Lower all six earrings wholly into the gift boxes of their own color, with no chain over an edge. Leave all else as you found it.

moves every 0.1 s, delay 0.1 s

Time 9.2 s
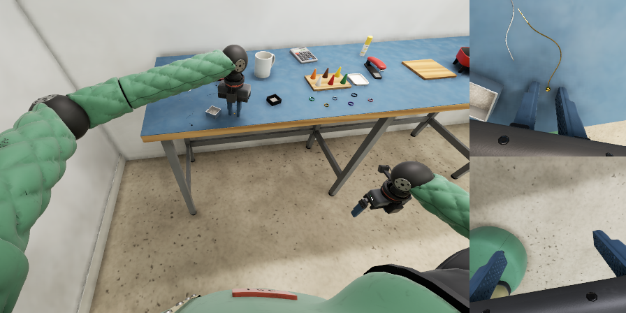C551 R619672322500600500599500514110e680608213 L501635409500600500596500471022e392585344

hold
hold
hold
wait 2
L500498499500500500478
hold
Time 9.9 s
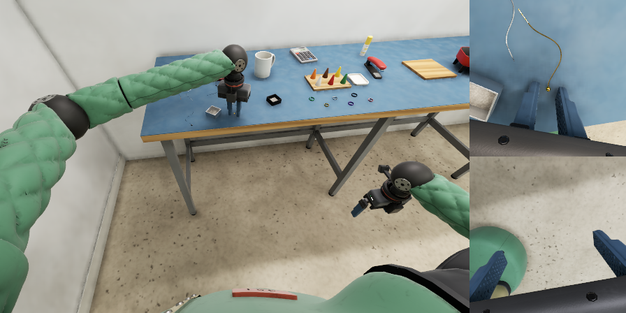C551 R619672322500600500599500514110e680608212 L501635409500600500596500471022e392585344

hold
hold
hold
hold
L499491499
L499482499
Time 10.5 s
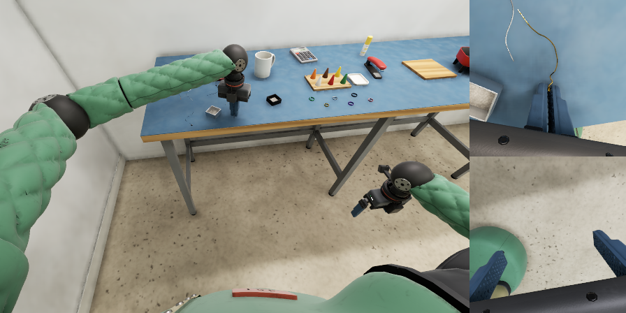C551 R619672322500600500599500514110e680608212 L501634409500600500596500471004e392585344

L499471499
L499465498
L499464498
L499469499
L499476499
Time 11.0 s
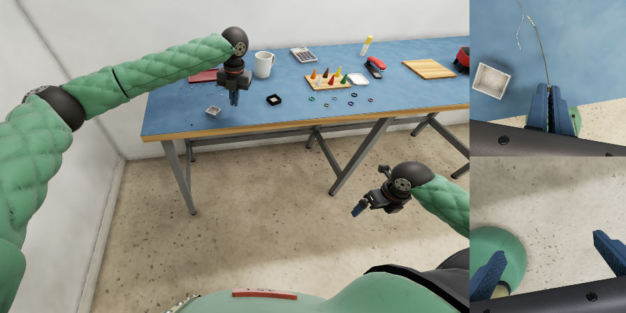C551 R619672322500600500599500514110e680608212 L501619408500600500596500471004e392578346

L499480499e505489504
L499485499
L499486499
L500488499
L500488500
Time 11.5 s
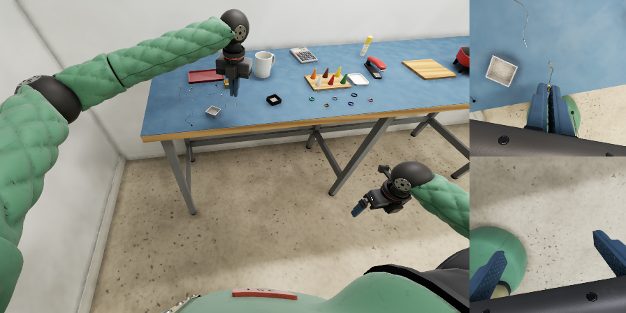C551 R619672322500600500599500514110e680608212 L501611409500600500596500471004e392573346

L499485503
L498482507
L497482515
L497484524
L496490535
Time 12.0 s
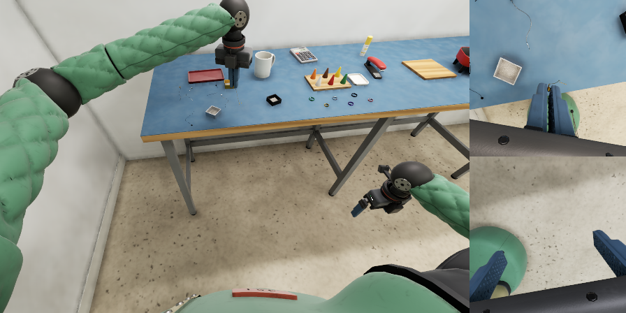C551 R619672322500600500599500514110e680608212 L501603414500600500596500471004e395569348

L495495543e524489509
L495498548
L495498549
L495498548
L495497546
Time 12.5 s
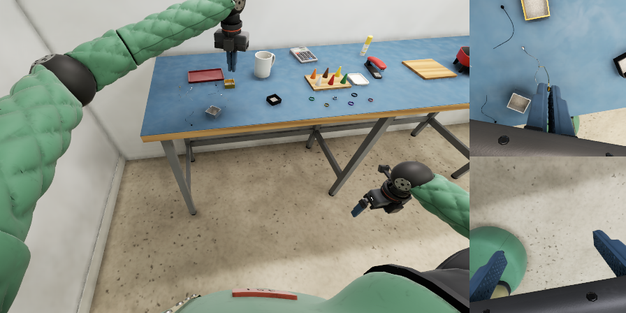C551 R619672322500600500599500514110e680608212 L499602438500600499596499471004e409563352

L495497539
L496498530502500500500e531490506
L496499520
L497498511
L498499504
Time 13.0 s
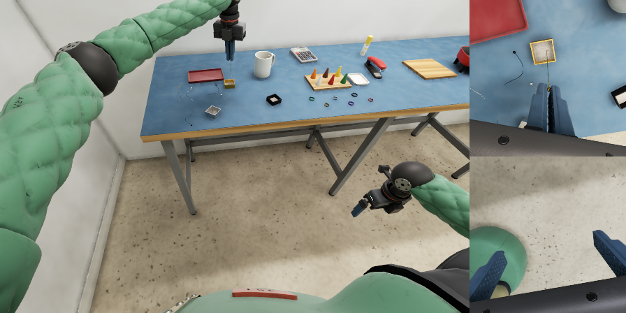C551 R619672322500600500599500514110e680608212 L497601454500600500596500471004e419559355

L499498501
hold
hold
hold
hold
